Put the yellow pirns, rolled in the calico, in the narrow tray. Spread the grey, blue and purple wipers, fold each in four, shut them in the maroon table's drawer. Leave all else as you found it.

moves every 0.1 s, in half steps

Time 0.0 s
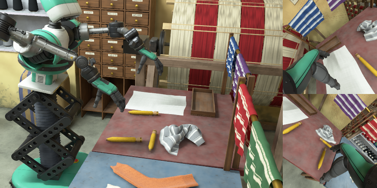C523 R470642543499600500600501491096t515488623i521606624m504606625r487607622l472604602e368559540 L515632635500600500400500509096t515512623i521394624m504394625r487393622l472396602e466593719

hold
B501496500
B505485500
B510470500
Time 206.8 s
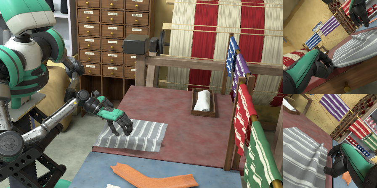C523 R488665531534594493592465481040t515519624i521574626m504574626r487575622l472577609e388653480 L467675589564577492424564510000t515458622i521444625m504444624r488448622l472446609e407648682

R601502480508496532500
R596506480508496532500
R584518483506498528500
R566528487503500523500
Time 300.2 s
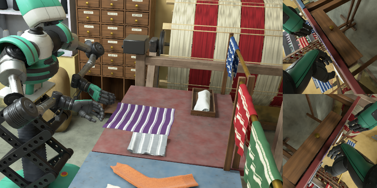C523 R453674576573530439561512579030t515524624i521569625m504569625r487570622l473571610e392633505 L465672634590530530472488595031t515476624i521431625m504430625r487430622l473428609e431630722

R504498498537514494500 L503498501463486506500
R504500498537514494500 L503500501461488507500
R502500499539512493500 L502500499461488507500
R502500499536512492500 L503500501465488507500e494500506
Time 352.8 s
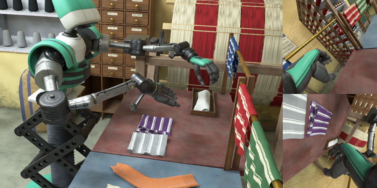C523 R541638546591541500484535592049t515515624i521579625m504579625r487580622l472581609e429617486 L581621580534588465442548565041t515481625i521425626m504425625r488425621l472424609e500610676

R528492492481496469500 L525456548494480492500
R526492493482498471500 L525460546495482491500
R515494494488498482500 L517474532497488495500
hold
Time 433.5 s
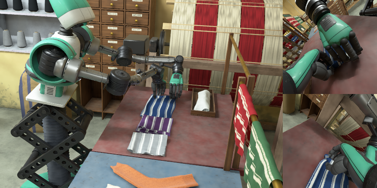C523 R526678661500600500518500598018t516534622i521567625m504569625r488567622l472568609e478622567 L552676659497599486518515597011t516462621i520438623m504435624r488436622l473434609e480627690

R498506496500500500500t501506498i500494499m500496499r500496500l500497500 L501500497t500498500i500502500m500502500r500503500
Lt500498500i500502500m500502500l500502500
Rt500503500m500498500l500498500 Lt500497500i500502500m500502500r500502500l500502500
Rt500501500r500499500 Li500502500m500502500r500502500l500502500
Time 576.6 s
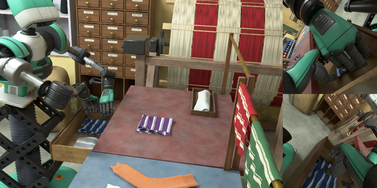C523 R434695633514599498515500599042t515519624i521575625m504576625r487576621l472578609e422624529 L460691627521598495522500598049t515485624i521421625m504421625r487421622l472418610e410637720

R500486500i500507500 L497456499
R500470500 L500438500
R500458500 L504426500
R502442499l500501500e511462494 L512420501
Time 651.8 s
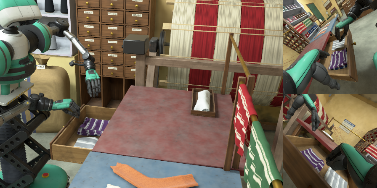C523 R419681601557581515578441520000t514542624i522552626m504550625r487551621l472553609e336653511 L431671650507597477471524593096t515512623i521394624m504394625r487394622l472397603e371598741

B438501500
B446500500
B456500501
B468500500
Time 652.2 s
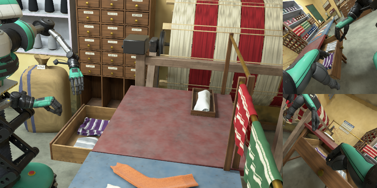C523 R397681605557581515578441520000t514542624i522552626m504550625r487551621l472553609e314653515 L408671655507597477471524593096t515512623i521394624m504394625r487394622l472397603e349598745

B483500500
hold
hold
hold
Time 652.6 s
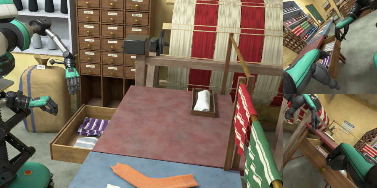C523 R393681606557581515578441520000t514542624i522552626m504550625r487551621l472553609e309653516 L405671655507597477471524593096t515512623i521394624m504394625r487394622l472397603e345598746

hold
hold
hold
hold
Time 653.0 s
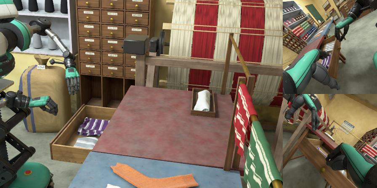C523 R393681606557581515578441520000t514542624i522552626m504550625r487551621l472553609e309653516 L405671655507597477471524593096t515512623i521394624m504394625r487394622l472397603e345598746

hold
hold
hold
hold
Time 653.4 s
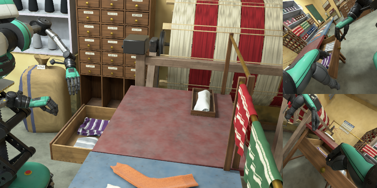C523 R393681606557581515578441520000t514542624i522552626m504550625r487551621l472553609e310653516 L405671655507597477471524593096t515512623i521394624m504394625r487394622l472397603e345598746

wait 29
Rt501505499
hold
Rt501504499
hold
hold
hold
hold
hold
hold
hold
hold
hold
hold
hold
Rt500503498i500498499
hold
hold
Rt500504499i499497499
hold
hold
hold
hold
hold
hold
hold
hold
hold
hold
hold
hold
hold
hold
hold
hold
hold
hold
hold
hold
hold
hold
hold
hold
hold
R500504500
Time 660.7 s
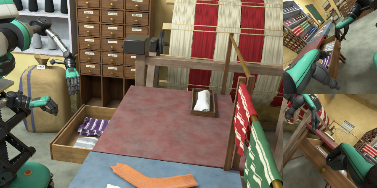C523 R393681606557581515578441520000t514543624i521552626m504550625r487551621l472553609e310653516 L405671655507597477471524593096t515512623i521394624m504394625r487394622l472397603e345598746

R500510500500502500500
R500520500500504500500
R502530499501506502500
R502540499499508503500
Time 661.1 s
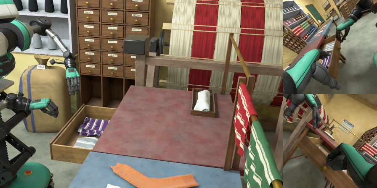C523 R393685606557581514579442518000t514543624i521552626m504550625r487551621l472553609e309654518 L405671655507597477471524593096t515512623i521394624m504394625r487394622l472397603e345598746

R504548498499512503500
R502556499499512503500
R502558499499512503500
R504554498499512503500e501516522
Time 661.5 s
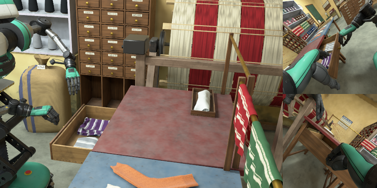C523 R394696605556582509581443512000t514543624i521552626m504550625r487551621l472553609e307658523 L405671655507597477471524593096t515512623i521394624m504394625r487394622l472397603e345598746

R507548496499510503500
R515536494500508500500
R519526497501504502500i500498499
R523514497
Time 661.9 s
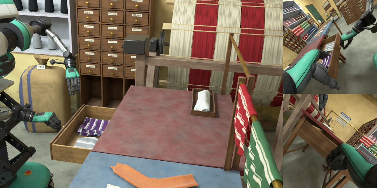C523 R396704605556583506582444508000t514543624i521552626m504550625r487551621l472553609e308661526 L405671655507597477471524593096t515512623i521394624m504394625r487394622l472397603e345598746

R525506496
R526502493
R528502494
R530500493
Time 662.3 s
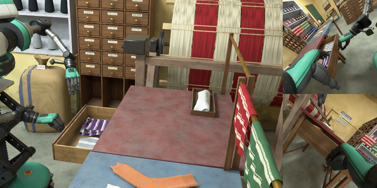C523 R401705604555583506583444508000t514543624i522552626m504549624r487551621l472553609e310661527 L405671655507597477471524593096t515512623i521394624m504394625r487394622l472397603e345598746

R533500494
R539500493i500497499
R547500491
R551500489e531500504
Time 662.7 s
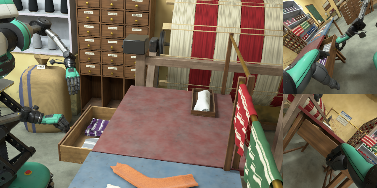C523 R409705602555583506583444508000t514543624i522552625m504549624r487551621l472553609e314661528 L405671655507597477471524593096t515512623i521394624m504394625r487394622l472397603e345598746

R553498490e534498504
R553498490e533498507
R553498490e532498508
R553498490e532498508
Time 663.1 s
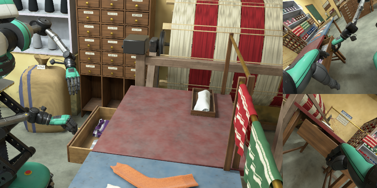C523 R419705600555583506583444508000t514543624i522552625m504548624r487551621l472553609e321661529 L405671655507597477471524593096t515512623i521394624m504394625r487394622l472397603e345598746

R553498490e532498508
R553498490e531496511
R551498489e531496511
R551498489e531496511
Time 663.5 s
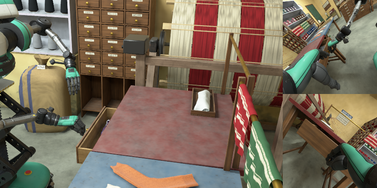C523 R430705598555583505583444508000t514543624i522552625m504548624r487551621l472553609e327660531 L405671655507597477471524593096t515512623i521394624m504394625r487394622l472397603e345597746

R552500491e532496513
R553500490i499497499e534494513
R553498490e533494514
R552500491e533494514
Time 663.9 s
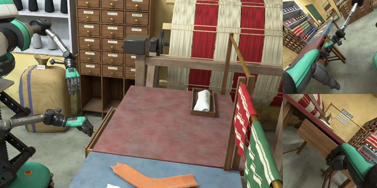C523 R441705596555583505583444508000t514542624i522552626m504548624r487551621l472553609e333659534 L405671655507597477471524593096t515512623i521394624m504394625r487394622l472397603e345598746

R549498490e531494515
R543500491e527494513
R535500493e522494511
R525500496e516496509
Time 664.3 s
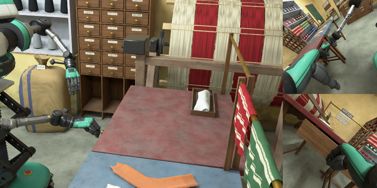C523 R449705594555583506583444508000t514542624i522552626m504549624r487551621l472553609e339658537 L405671655507597477471524593096t515512623i521394624m504394625r487394622l472397603e345598746

R514500497e510496506
R506498499
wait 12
Rt500503498
hold
hold
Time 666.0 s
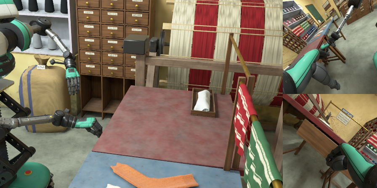C523 R451705594555583505583444508000t514542623i522552625m504548624r487551621l472553609e340658537 L405671655507597477471524593096t515512623i521394624m504394625r487394622l472397603e345598746

hold
hold
hold
hold
hold
hold
hold
hold
hold
Rt501504499
hold
hold
hold
Rt500504499
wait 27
R504500500
R506500499
R510500497
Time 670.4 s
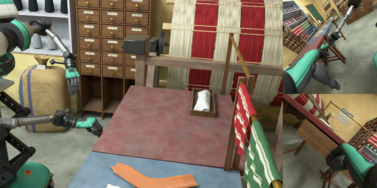C523 R452705594555583505583444508000t514542624i522551625m504548624r487551621l472553609e340658537 L405671655507597477471524593096t515512623i521394624m504394625r487394622l472397603e345598746

R512500498
R514500497
R514500497
R512500498
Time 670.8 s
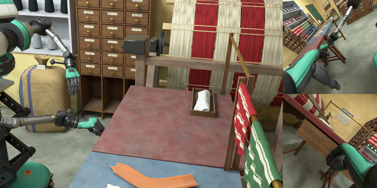C523 R454705593555583505583444508000t514542624i522551625m504548624r487551621l472553609e342657538 L405671655507597477471524593096t515512623i521394624m504394625r487394622l472397603e345598746

R511500499
R510500497
R508500498
R508500498
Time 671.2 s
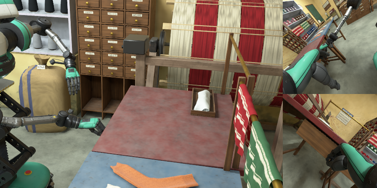C523 R456705593555583505583444508000t514542624i522551625m504548624r487551621l472553609e343657539 L405671655507597477471524593096t515512623i521394624m504394625r487394622l472397603e345598746

R509500500
R509500500
R508500498
hold
Rm500504502
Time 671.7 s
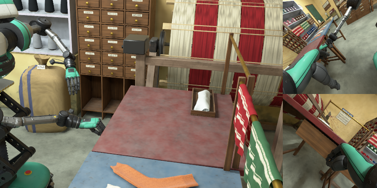C523 R457705593556583505583444508000t515541624i522551625m504545623r487551621l472553609e343657540 L405671655507597477471524593096t515512623i521394624m504394625r487394622l472397603e345598746

hold
R506502499t500504498
hold
Rm499505502
hold
hold
hold
Rt501504499
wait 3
Rm499506503
hold
Rt500504498
R504502498i499497499
R499502498
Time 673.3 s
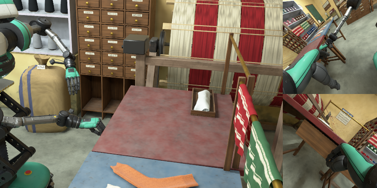C523 R457705593556583505582444508000t515540623i521551625m504545623r487551621l472553609e344657540 L405671655507597477471524593096t515512623i521394624m504394625r487394622l472397603e345598746

R493502499
R487502500
R477500503t501504499
R470500507500500500500m500501500
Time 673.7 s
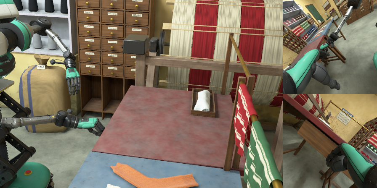C523 R454705594556583505583444508000t514541623i521551625m503550625r487551621l472553609e342658539 L405671655507597477471524593096t515512623i521394624m504394625r487394622l472397603e345598746

R464500505e481504485
R462500505e479504482
R457496500500498500500t501493502i501508503m500509503r499510503l498508502e475502475
R452494496t500468504i501526504m500530505r499533505l496530502
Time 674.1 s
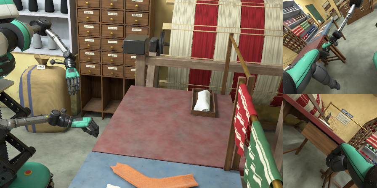C523 R445705594556583506583444508001t515538624i521555627m503555627r487556623l471557611e337658535 L405671655507597477471524593096t515512623i521394624m504394625r487394622l472397603e345598746

R449488489500496500500t500451501i502547501m500548502r499547502l498543496
R447486485500494500500t501456498i500546496m501546497r500543497l501538492
R448486483500494500500t501471495r502527496l503519493
R448486483500494500500r501512497l503509496
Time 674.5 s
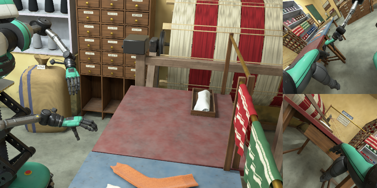C523 R435702591555583508582444511096t515489624i522601626m504605626r487604622l471596607e329657527 L405671655507597477471524593096t515512623i521394624m504394625r487394622l472397603e345598746

R448486483500494500500t500495498l501506497
R448486483500494500500m500501500l500507497e467478459
R446486484500494500500l499506497
R448486483500494500500
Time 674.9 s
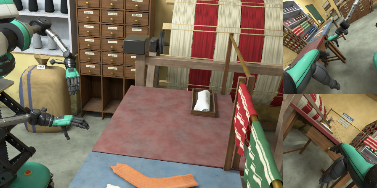C523 R424699588555583510581444515096t515487622i521602625m504607625r487606622l472603603e322653519 L405671655507597477471524593096t515512623i521394624m504394625r487394622l472397603e345598746

R446488484501494502500t500500501l500502499
R448484483500494500500t500501501
R448484483500494500500
R450486483500494500500
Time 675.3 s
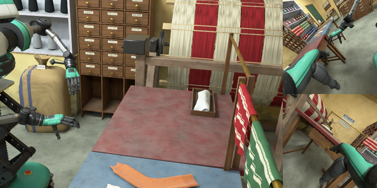C523 R413696584555583512581444518096t515487623i521602625m504607625r487606622l472604602e314648512 L405671655507597477471524593096t515512623i521394624m504394625r487394622l472397603e345598746

R457490487500494500500
R464492488
R475494491500498500500e488478482
R484496495500498500500
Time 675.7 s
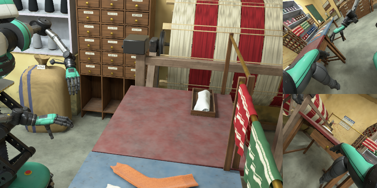C523 R406694582555583514580444520096t515488623i521602625m504607625r487606622l472604602e309644508 L405671655507597477471524593096t515512623i521394624m504394625r487394622l472397603e345598746

R492496498
hold
hold
hold
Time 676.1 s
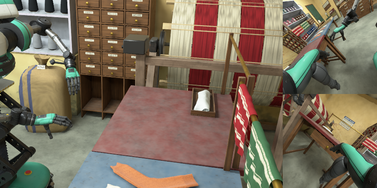C523 R405694582554583514580444520096t515488623i521602625m504607625r487606622l472604602e308642507 L405671655507597477471524593096t515512623i521394624m504394625r487394622l472397603e345598746

hold
hold
hold
hold
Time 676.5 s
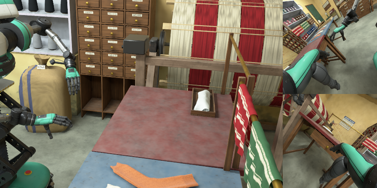C523 R406694582554583514580444520096t515488623i521602625m504607625r487606622l472604602e308642507 L405671655507597477471524593096t515512623i521394624m504394625r487394622l472397603e345598746

hold
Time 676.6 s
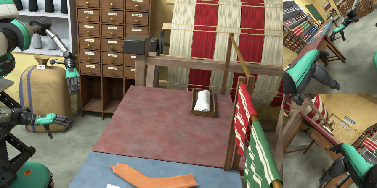C523 R406694582554583514580444520096t515488623i521602625m504607625r487606622l472604602e308642507 L405671655507597477471524593096t515512623i521394624m504394625r487394622l472397603e345598746

hold
hold
hold
hold
hold
hold
hold
hold
hold
R500500500
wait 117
done
